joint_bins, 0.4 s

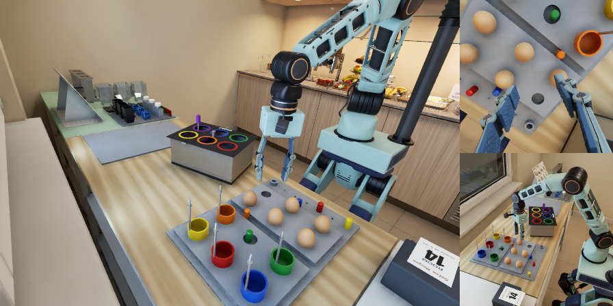R joints -25 30 -33 100 20 56 -70, 524 0 154, 0 1 -100, 81 -58 0, 60. Torso joints 294. Base. Camera 992 341 491, -59 -67 -45, -77 64 7

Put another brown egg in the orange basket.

143 154 122 119 150 120 140 111 128 128 128 128
